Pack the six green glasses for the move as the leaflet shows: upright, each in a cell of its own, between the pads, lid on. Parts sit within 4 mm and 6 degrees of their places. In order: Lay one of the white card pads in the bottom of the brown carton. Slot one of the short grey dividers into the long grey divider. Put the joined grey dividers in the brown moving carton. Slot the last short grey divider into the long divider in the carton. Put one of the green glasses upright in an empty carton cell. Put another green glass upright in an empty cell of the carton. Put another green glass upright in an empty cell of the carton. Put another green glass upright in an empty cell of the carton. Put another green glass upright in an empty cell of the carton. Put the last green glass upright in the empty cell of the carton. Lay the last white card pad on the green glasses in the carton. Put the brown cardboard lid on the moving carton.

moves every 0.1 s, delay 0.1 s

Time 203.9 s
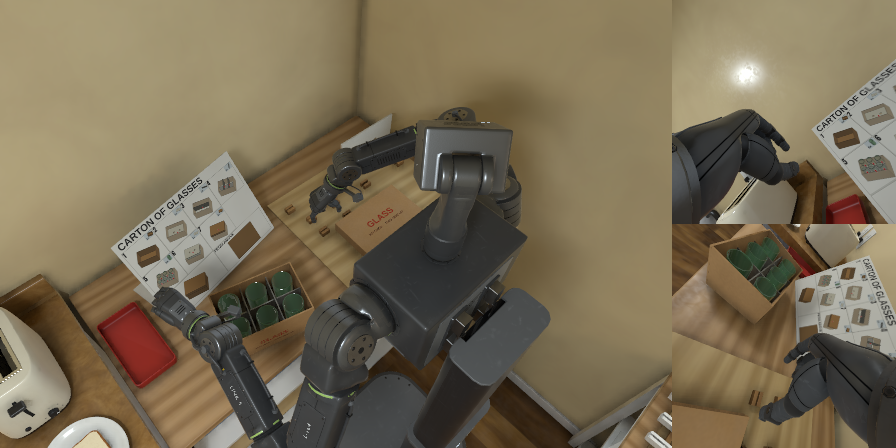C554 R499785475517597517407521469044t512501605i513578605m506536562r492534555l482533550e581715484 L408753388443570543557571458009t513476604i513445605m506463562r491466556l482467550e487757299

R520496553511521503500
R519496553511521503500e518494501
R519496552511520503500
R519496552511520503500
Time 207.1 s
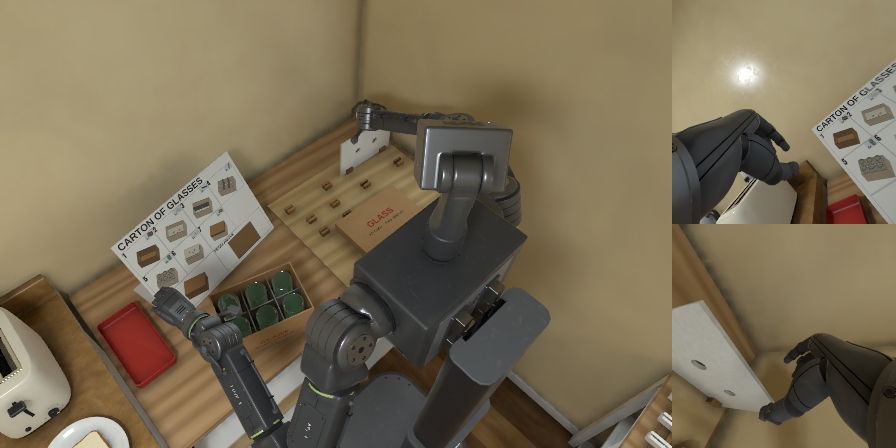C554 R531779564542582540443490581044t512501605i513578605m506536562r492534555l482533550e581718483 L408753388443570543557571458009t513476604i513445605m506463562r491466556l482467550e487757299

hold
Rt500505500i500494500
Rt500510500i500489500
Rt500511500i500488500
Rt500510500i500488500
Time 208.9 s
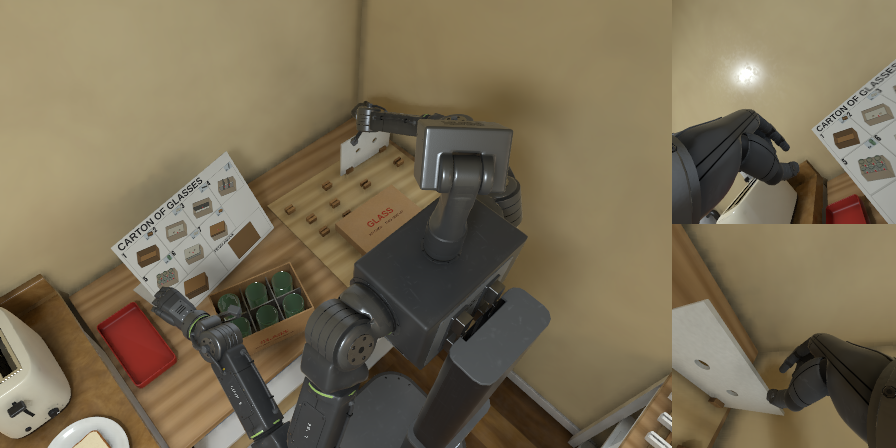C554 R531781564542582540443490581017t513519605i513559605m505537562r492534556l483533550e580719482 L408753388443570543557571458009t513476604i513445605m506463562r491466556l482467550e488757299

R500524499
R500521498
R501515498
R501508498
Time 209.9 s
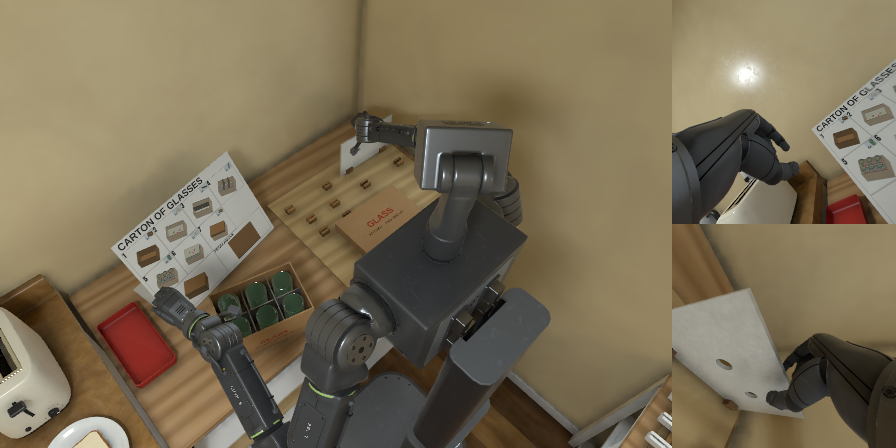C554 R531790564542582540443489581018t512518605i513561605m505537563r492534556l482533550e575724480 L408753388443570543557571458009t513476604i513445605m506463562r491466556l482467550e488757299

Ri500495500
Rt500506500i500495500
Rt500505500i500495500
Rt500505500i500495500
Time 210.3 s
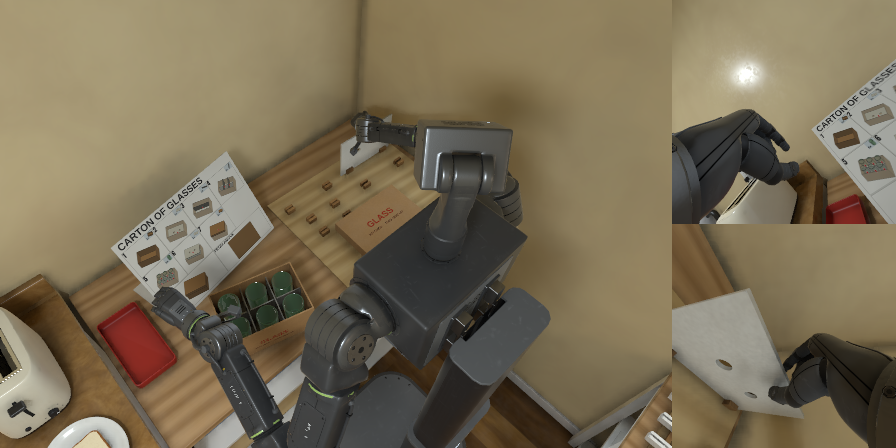C554 R531790564542582540443489581009t512524605i513556605m505537563r492534556l482533550e575724480 L408753388443570543557571458009t513476604i513445605m506463562r491466556l482467550e488757299

Rt500506500i500494500
Rt500506500i501494500
Rt500506500i501494500
Rt500506500i501494500
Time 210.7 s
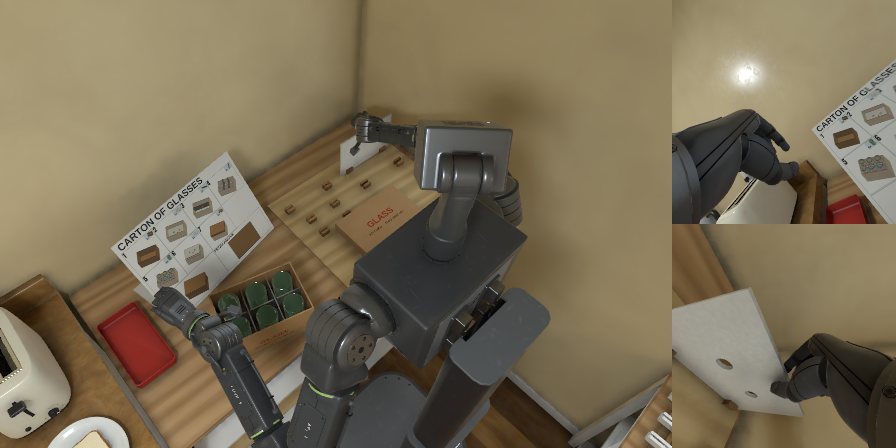C554 R531790564542582540443489581000t513531605i513549606m505537563r492534556l482533550e575724480 L408753388443570543557571458009t513476604i513445605m506463562r491466556l482467550e488757299

Rt501505498i501495498
Rt501513495i502487495m500500498r500500498l500500498
Rt503520490i504481490m500500497l501500498
Rt503521490i504480490r500500497
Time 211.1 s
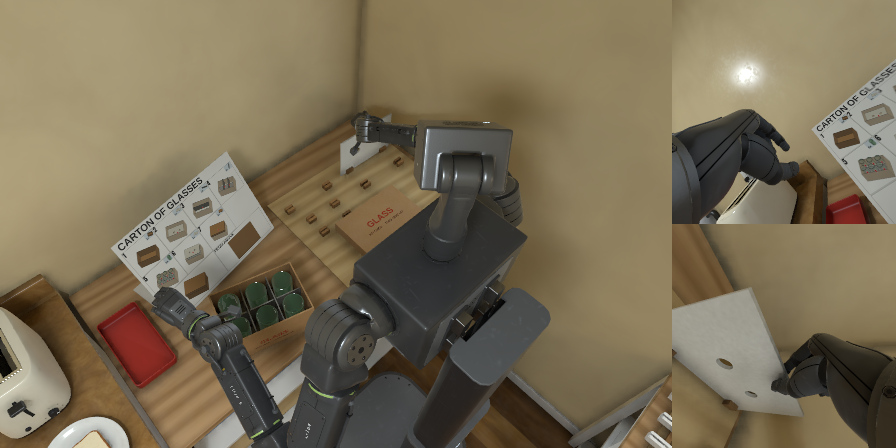C554 R531790564542582540443489581000t513533605i514547606m505537562r492534555l482533550e575724480 L408753388443570543557571458009t513476604i513445605m506463562r491466556l482467550e488757299

Rt503522490i504479490m500500497l501500498
Rm500500497r500500498
Rr500500498l500500498
Rm500500497r500500498l500500498
hold
Rm500500498r500500498l500501498
Rm500500498r500500498
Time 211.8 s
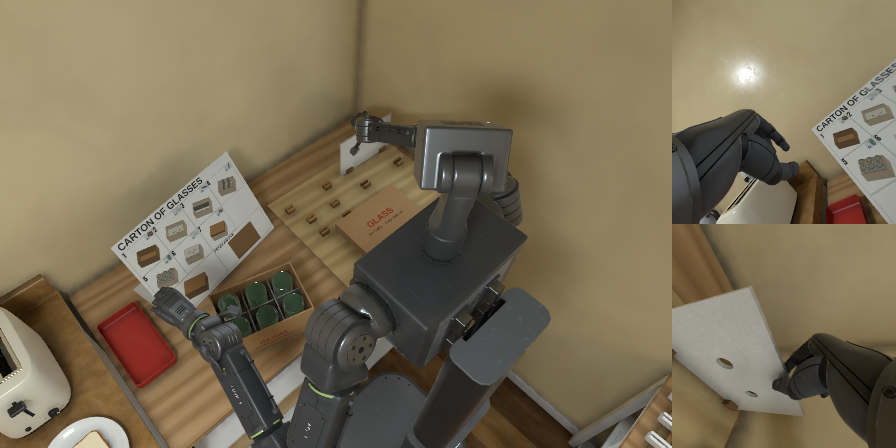C554 R531790564542582540443489581000t512534604i514547605m505537556r492533550l482533545e575724480 L408753388443570543557571458009t513476604i513445605m506463562r491466556l482467550e488757299

R501498499 L501498500500501499500t500507500i500493500
R501495499m500500498r500501498l500501498e499495502 L502495502500501498500t500513500i500488500
R501490499 L504489505500502495500t500517500i500483500
R501484499 L507483509500504491500t500519500i500482500
R500477497 L509476513500506487500
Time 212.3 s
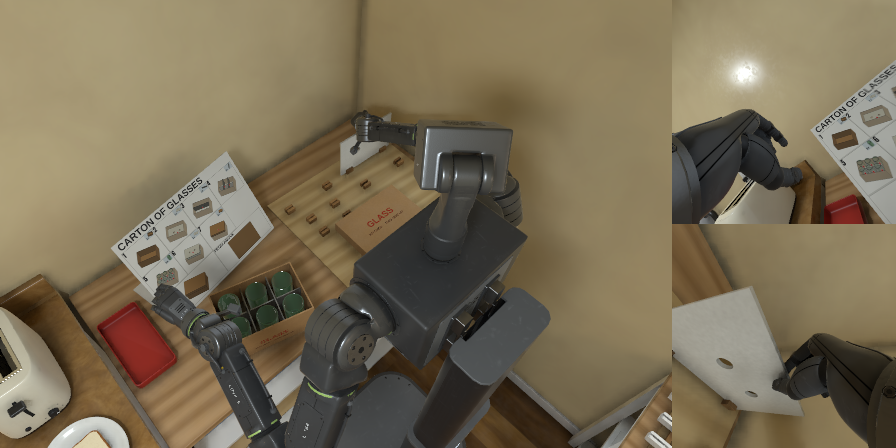C554 R531789564542581540443489581000t512534604i514547605m505537554r492534548l482535543e576723481 L408752389445572543558570457025t513486604i513434605m506463563r491466556l482467550e485756298

R499470494499499501500t504521491m500501499r500501499 L511471516499508484500
R496465488499497502500 L513466519499509482500
R491462481499494504500 L514463520499510480500
R486463471499491506500 L515462521499510479500
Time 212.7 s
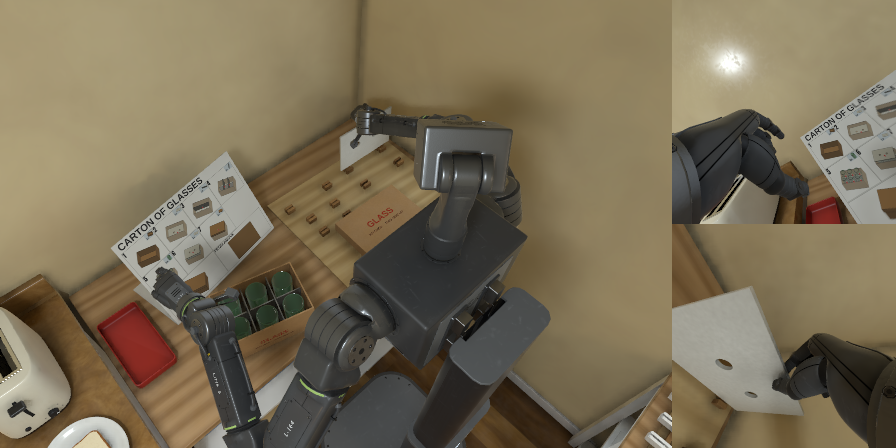C554 R530780563540582540442489581000t512534604i514547605m505538553r492535547l482535543e581718483 L412744394462580546565559452044t513500604i513422605m506463563r491466556l482467550e472749297

R481464461499488508500 L515462522499510479500
R478466453498485510500e532484502 L516464523499510479500
R475467448498484511500e528485501 L516468524500510479500
R474468445497483511500 L518473526500510479500
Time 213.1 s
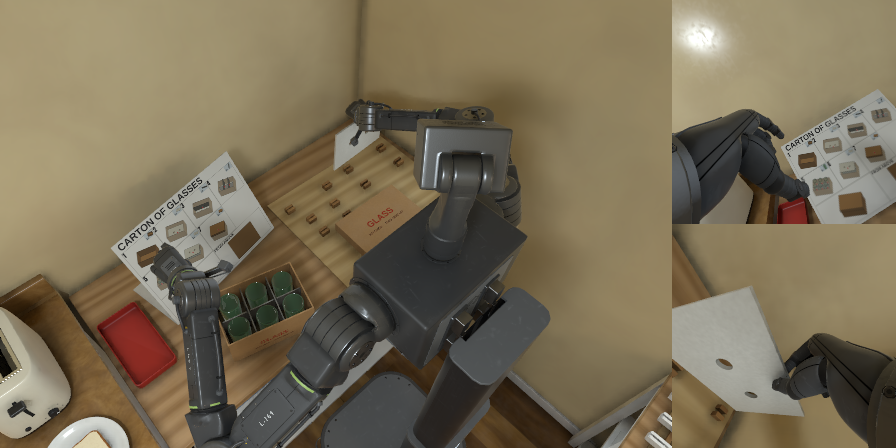C554 R524769552528585544433484573000t512534604i514547605m505538552r492535547l482535543e593713484 L418732402488587548572541444045t513500604i513422605m506463563r491466556l482467550e455737301

R473469444497483511500 L519480529500510479500e470480528
R473470444497482512500 L521486532500510479500e473480529
R472470445497482512500 L522493535500510479500e476482529
R472470445497482512500 L524497536500510479500e481490533
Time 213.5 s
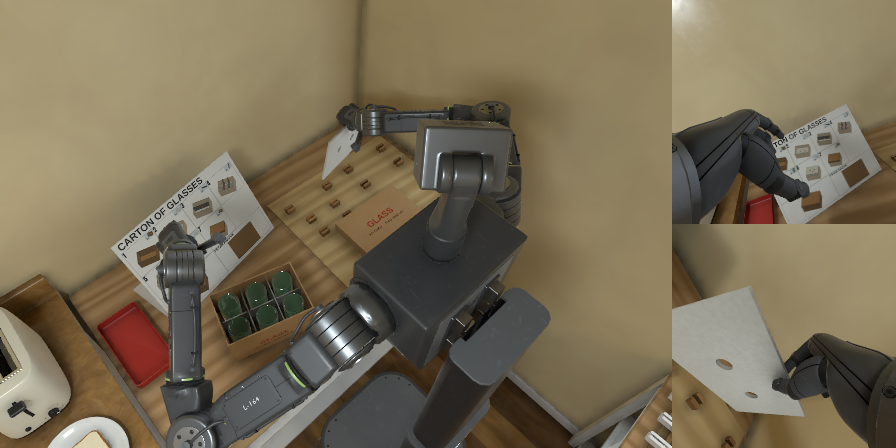C554 R514758534508588546423476559000t512534604i514547605m505538552r492535547l482535543e601709483 L425724411514587546572523435045t513500604i513422605m506463563r491466556l482467550e444729310

R472469445498482512500 L524499537500510479500e484495536
R472469444498482512500 L525499538501510479500e488500539
R472469444498482512500 L526500539501510479500e489499540
R472470445497482512500 L526500539501510479500e492501541
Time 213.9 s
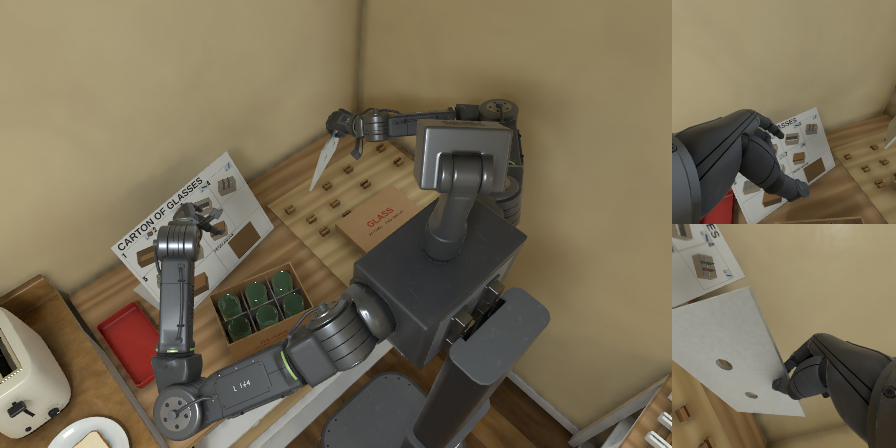C554 R503748516487589544416466543000t512534604i514547605m505538552r492535547l482535543e604708483 L434724423540581542568504427045t513500604i513422605m506463563r491466556l482467550e438726321

R472470445497482512500 L526501539500510479500e495504543
R472470445497482512500 L525501539500510479500e496502542
R472470445498482512500 L525502539500510479500e499503542
R472470445498482512500 L523501536500508481500
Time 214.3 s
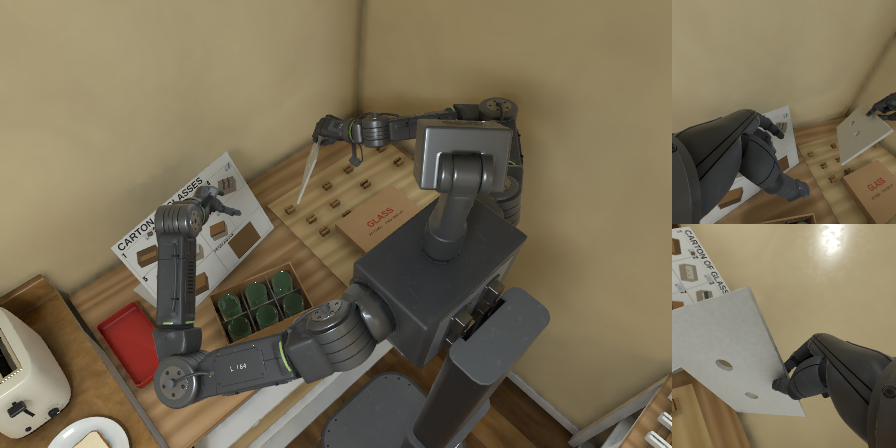C554 R492738498467587537414456527000t512534604i514547605m505538552r492535547l482535543e602707483 L443724436564568535558488419045t513500604i513422605m506463563r491466556l482467550e436726335

R472469445498482512500 L521501531501507483500
R472470445497482512500 L517501525501505487500
R473470446498482512500 L513501517501504491500
R475472450498483511500 L509500510500502494500
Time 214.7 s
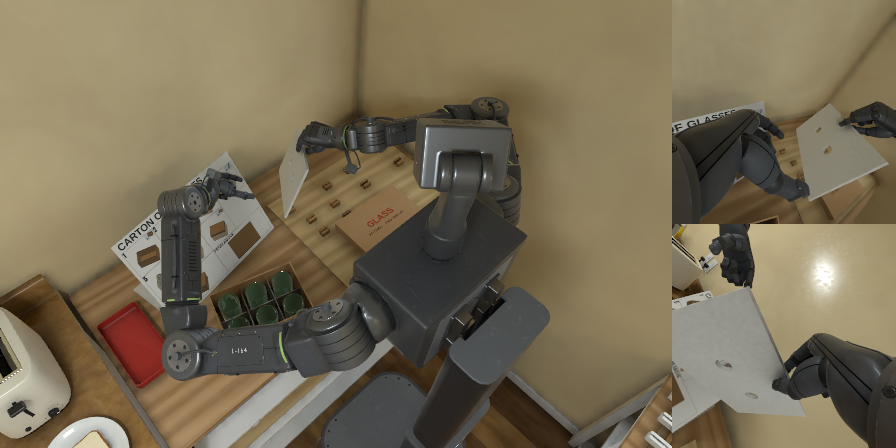C554 R482728479449582527417445510000t512534604i514547605m505538552r492535547l482535543e597708484 L451724447580554528546476414045t513500604i513422605m506463563r491466556l482467550e437728347

R478476456498485510500t505521491r499501500e475502501 L505500505500501497500
R482481465498488508500e480501501 L502499501
R487486474499492506500e485501501
R493491484499495504500 L501499499
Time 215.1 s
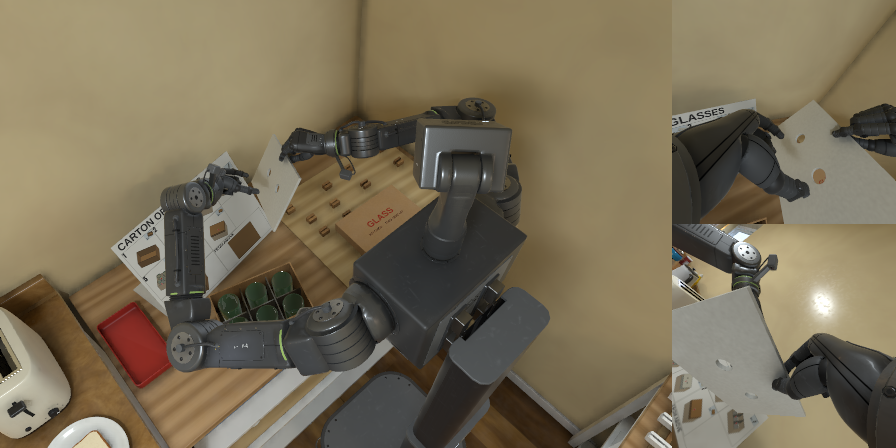C554 R473720464436576515423436497000t513534604i514547605m505538552r491536547l482535543e589709485 L453724450583549526543474413045t513500604i513422605m506463563r491466556l482467550e438729350

R497495491
hold
hold
hold
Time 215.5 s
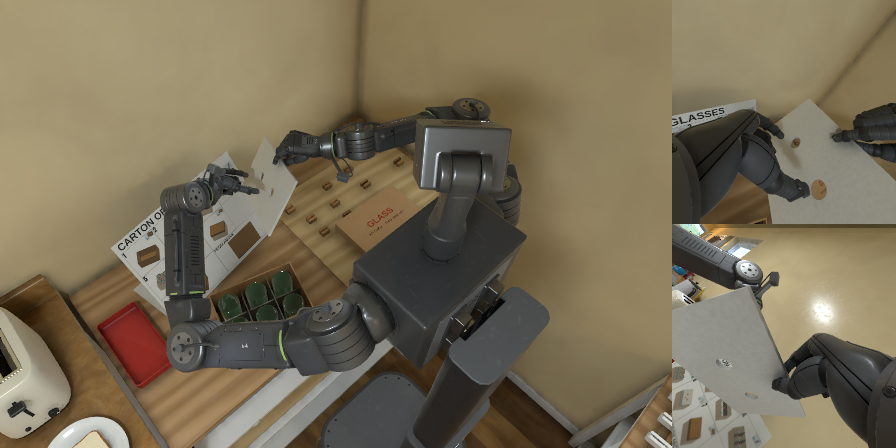C554 R471717460433573511426433494000t513534605i514547606m505538552r491536547l482535543e586709485 L453724450583549526543474413045t513500604i513422605m506463563r491466556l482467550e438729350

hold
hold
L501499498
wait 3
L503501500501500499500
L505502502501501498500
L509505504501501497500
L513506506502501497500
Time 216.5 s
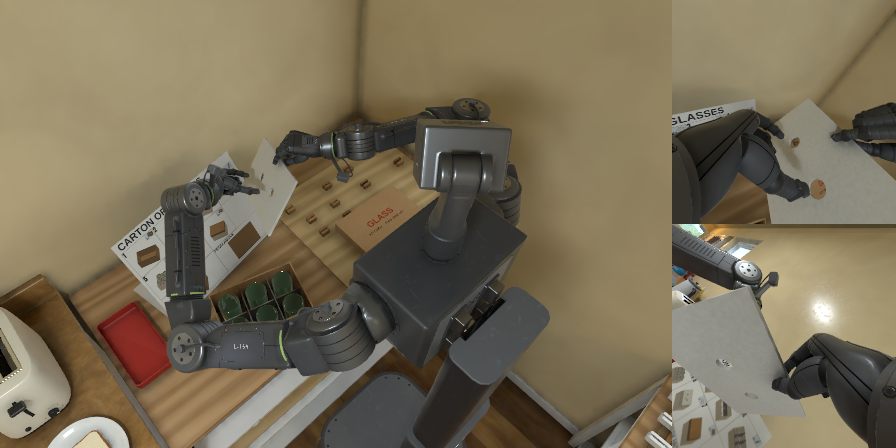C554 R471717460433573511426433494000t513534605i514547606m505538552r491536547l482535543e586709485 L453724450583549526543474413045t513500604i513422605m506463563r491466556l482467550e438730350

L515508506502501497500
L516508505
L515509503
L513508502500500499500
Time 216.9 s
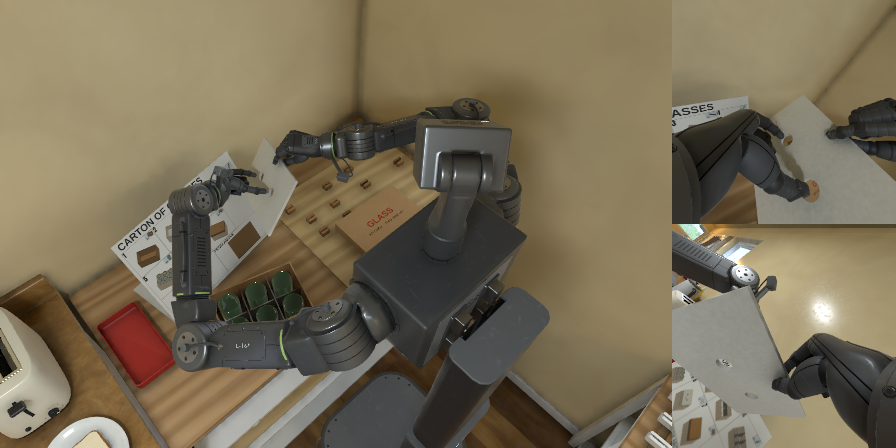C554 R471717460433573511426433494000t513534605i514547606m505538552r491536547l482535543e586709485 L458726452585545526540474412045t513500604i513422605m506463563r491466556l482467550e440732351

L510507501
L507504501
L505502500
hold
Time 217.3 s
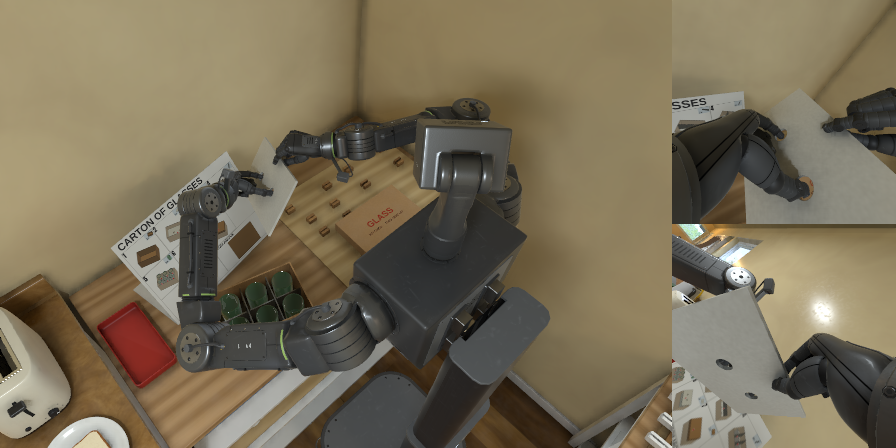C554 R471717460433573511426433494000t513534605i514547606m505538552r491536547l482535543e586709485 L461729453586545526540474412045t513500604i513422605m506463563r491466556l482467550e441734351

hold
hold
Lt500497500i500504500
Lt500494500i500506500
Rt506521491 Li500506500
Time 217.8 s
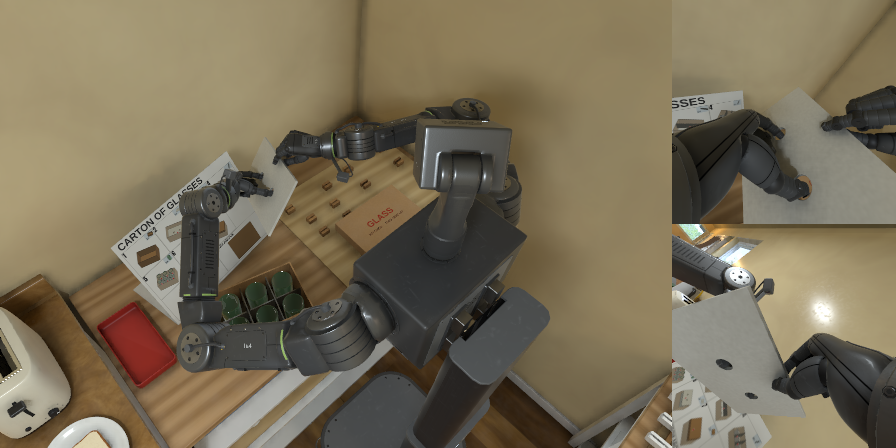C554 R471717460433573511426433494000t513534605i514547606m505538552r491536547l482535543e586709485 L462729453586544526540474412043t513499604i513424605m506463563r491466556l482467550e441734351

Lt500495500i500506500
Lt500496500i500506500
Lt500500501i500502500
Lt500493500i500508500m500500499r500500499
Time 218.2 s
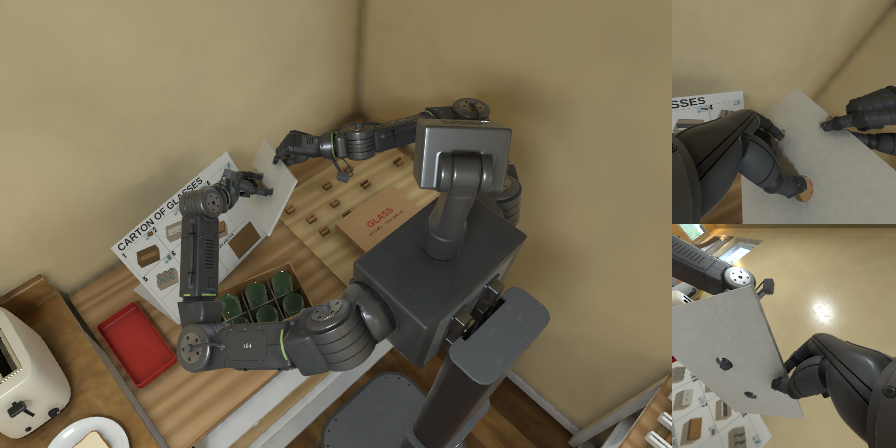C554 R471717460433573511426433494000t514534605i514547606m505538552r491536547l482535543e586709485 L462729453586544526540474412036t513495604i513429605m506463563r491466556l482467550e441734351

Lt501485499i501514499m500500497r500500497l500500498
Lt501480498i501518498
Lm500500497l501500498
Lt501481498i502520498m500500497r500500498l501500498
Lr500500498
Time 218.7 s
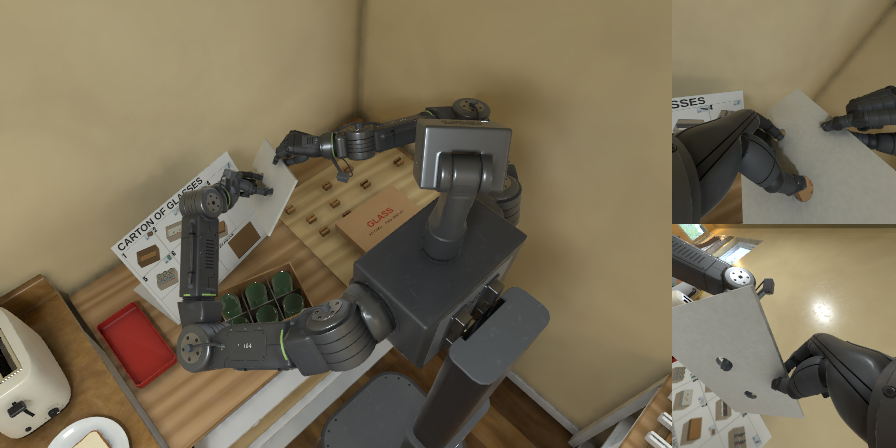C554 R471717460433573511426433494000t514534605i514547606m505538552r491536547l482535543e586709485 L462729453586544526540474412034t513493605i512430605m506463559r491467553l482467548e441734351

Lm500500497r500500498l500500498
hold
Li501520497m500500497r500500498l500500498
Rt502511496i501489496
Rt499500500i500499500
Rt500499500i500501500 Lm500499498r500499498l500499499
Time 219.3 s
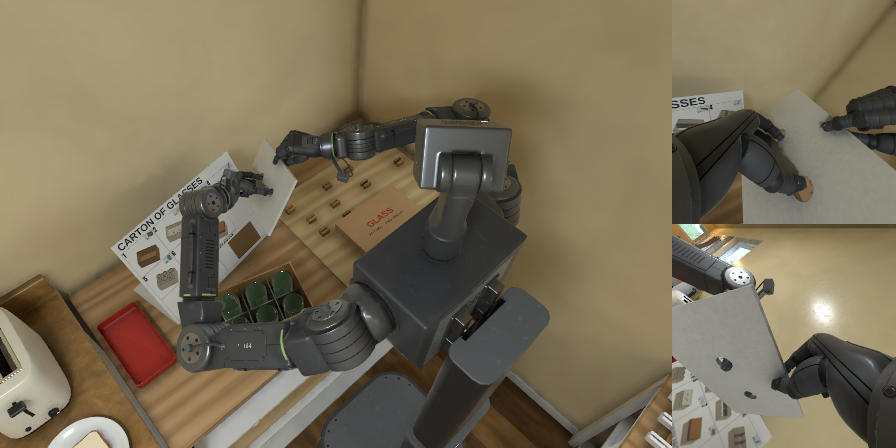C554 R471717460433573511426433494000t513534605i514547606m505538552r491536547l482535543e586709485 L462729453586544526540474412034t513493605i513430605m506463555r492467550l482467545e441734351

Rt501498500i501501500
Rt501498500i500502500
Rt501498500i500503500
Rt500491499i499508499m500499504r500500502l500500502 Lt500480498r500499499l500499499
Rt500489499i499509499m500499503r500499503l500499503
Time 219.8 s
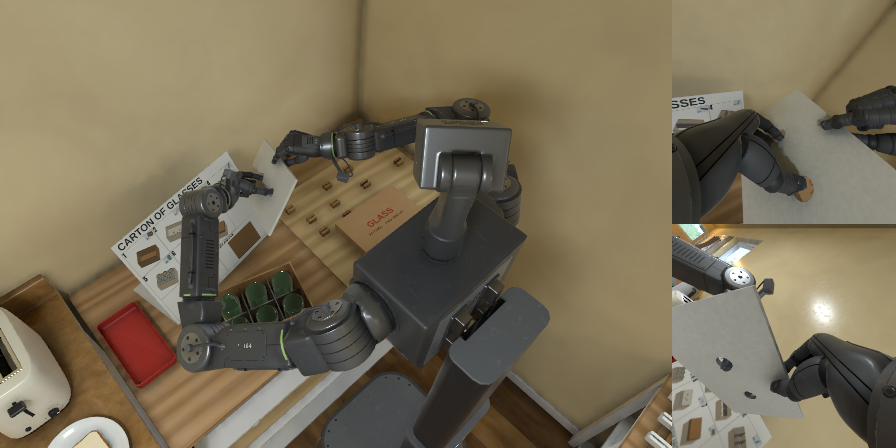C554 R471717460433573511426433494001t513531605i514550606m505538552r491536547l482535543e586709485 L462729453586544526540474412034t513493605i512430605m506462553r492466548l482466544e441734351

Rt499491500m500499507r500498506l500498505
Ri499504500m500500504
Rm500500505r500500503l500500503
Rm500499503r500500502l501500501
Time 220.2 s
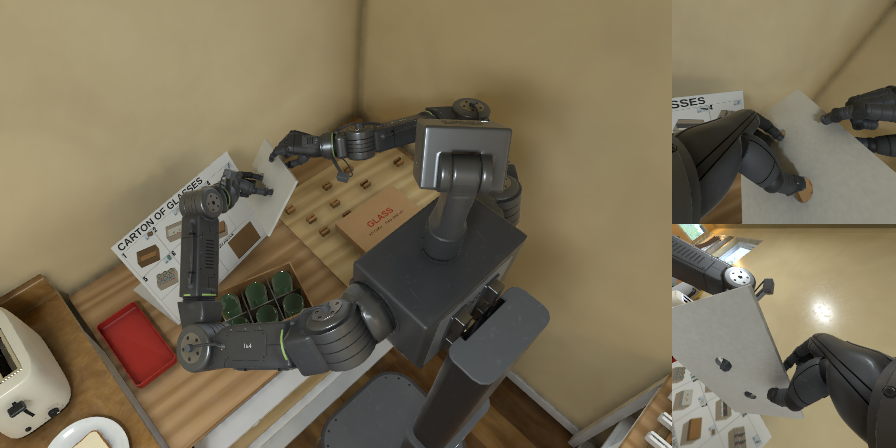C554 R471717460433573511426433494014t513520605i513558605m505537559r491534552l481533547e586709485 L462729453586544526540474412034t512493605i512430605m506462553r492465547l482465543e441734351

Rm500500503l501500501
Rr500500502l501500501
Rl500500501
Rr500500501l500500501
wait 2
R503497501 L501502498501502501500
R505493503 L500504496502504502500
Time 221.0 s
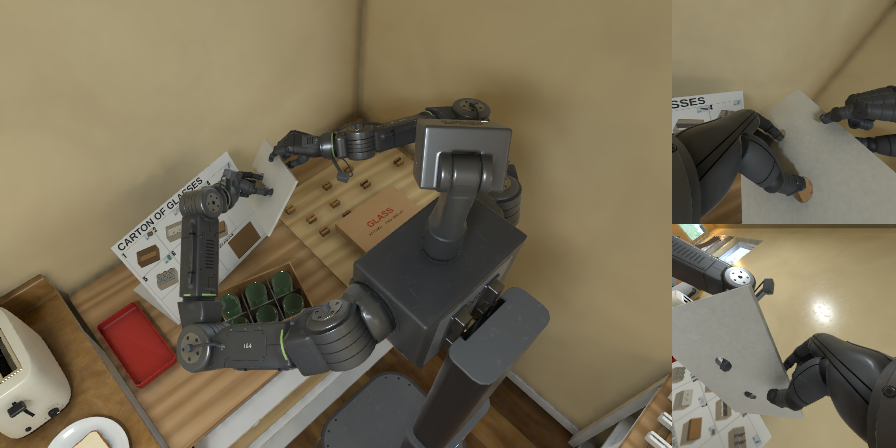C554 R471717460433573511426433494015t513520605i513559605m505537562r491534555l482533550e586709485 L462729453586544526540474412034t512493605i512430605m506462553r492465547l482465543e441734351

R508487506 L500508493503507504500
R511483509 L499512491504509506500
R515480512500501501500 L499517488505513508500
R520482516500503501500 L498521485506516509500
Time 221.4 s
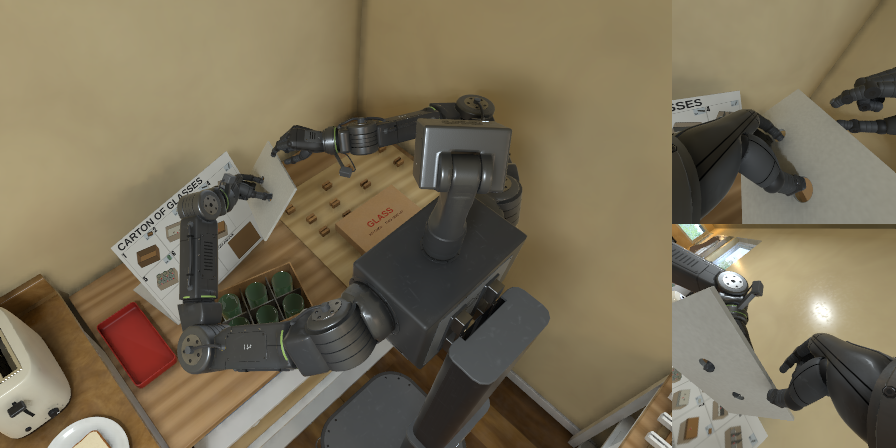C554 R473714462433573511426433494015t513520605i513559605m505537562r491534555l482533550e589706486 L461732451586547522535478409034t512493605i512430605m506462553r492465547l482465543e441735350

R523492519499506501500 L499524483507518510500
R525507520499509501500 L498525483507519511500e499500495
R526526519498513502500 L499526483507519511500e496495494
R527540519497516502500 L498526482507519511500e494492494
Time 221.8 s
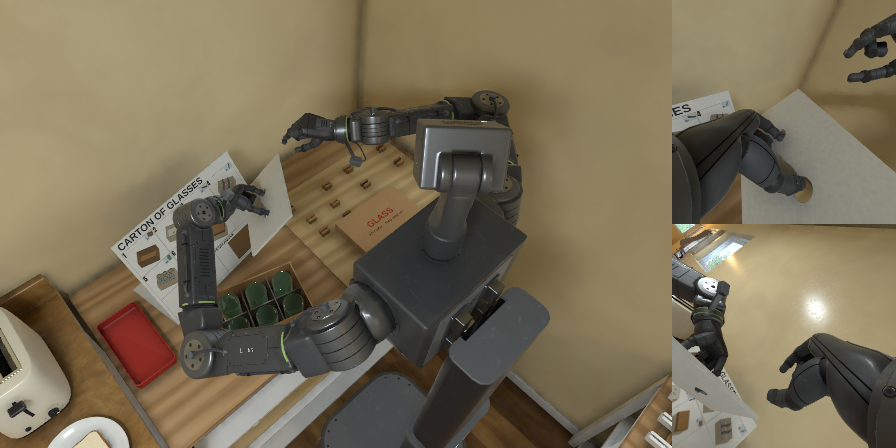C554 R480711468433573515426432499015t513520605i513559605m505537562r491534555l482533550e597704485 L460740446583555509519488402034t512493605i512430605m506462553r492465547l482465543e442737349

R527552518496518503500 L497526482507519511500e494491495
R527557517496520503500 L498525482507519511500e495492496
R527560517497520503500 L498525482507519512500e495492497
R527559516497520503500 L499525481507519512500e495492498
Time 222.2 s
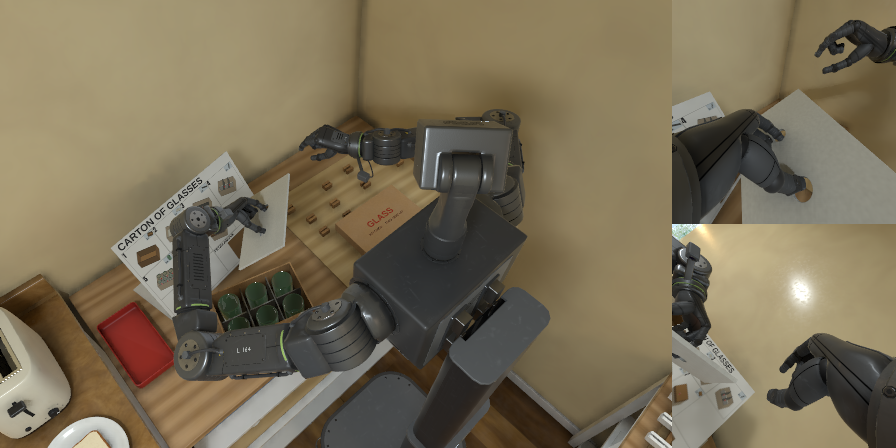C554 R489726475435571525430430516015t513520605i513559605m505537562r491534555l482533550e607716480 L459749440576565497497498400034t512493605i512430605m506462553r492465547l482465543e440734346

R524553515497518502500 L498525481508519511500e495492498
R520545512497516502500 L498526481508519511500e495492499
R515534508498512501500 L498526482507519511500e496492500
R511524506499509501500 L498526482507519512500e496492500
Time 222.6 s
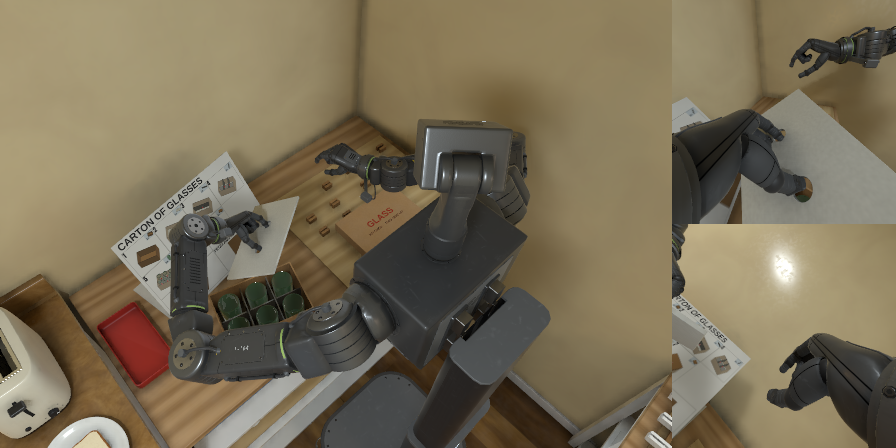C554 R497744481439571535438429533015t513520605i513559605m505537562r491534555l482533550e612726474 L458759434565575487475505403034t512493605i512430605m506462553r492465547l482465543e439732345

R506513503 L498525481507519512500e496492500
L499525481507519511500e496492499
L499525481507519511500e496492500
R501500499 L499526481507519511500e496492500
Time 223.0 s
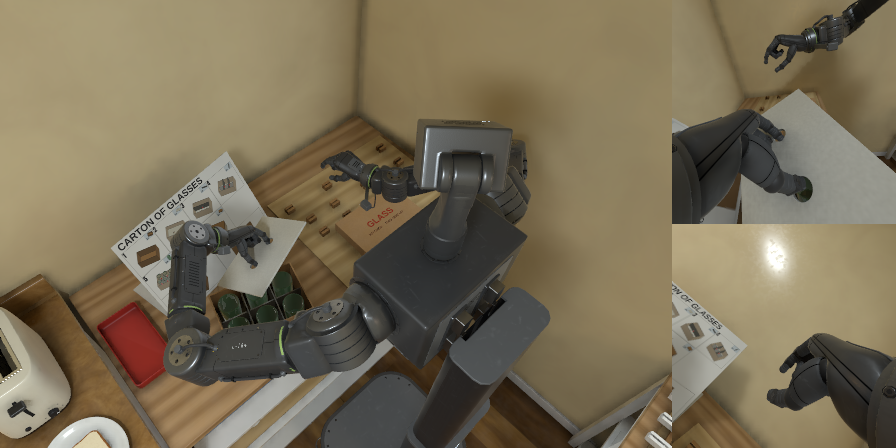C554 R500751483441570539441429538015t513520605i513559605m505537562r491534555l482533550e614729472 L457768428551584481453509412034t512493605i512430605m506462553r492465547l482465543e437729344

L499525481508519511500e496493499
L499526481508519511500e498497499
L499526481507519512500e500500498
L499526480507519512500e500500497
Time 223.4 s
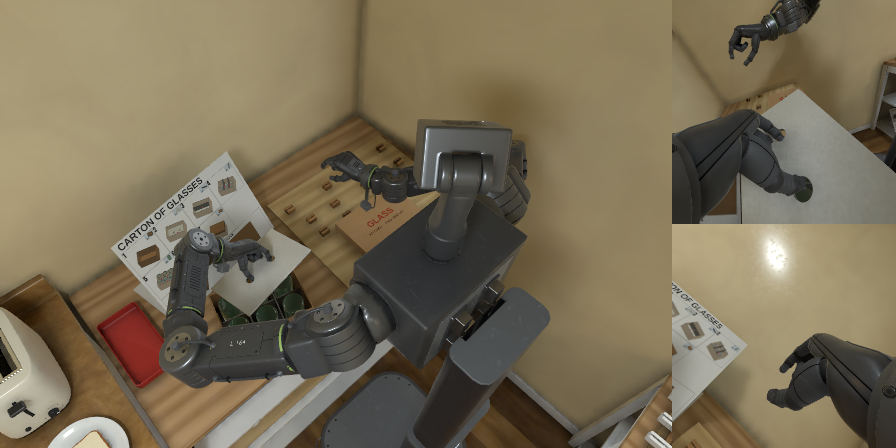C554 R500751483441570539441429538015t513520605i513559605m505537562r491534555l482533550e614729472 L455777421535591480434509425034t512493605i512430605m506462553r492465547l482465543e436727343

L500525480507519511500e499497497
L500524481507519511500e499498497
L500522483506517510500e500500497
L499519486505514508500e501502496
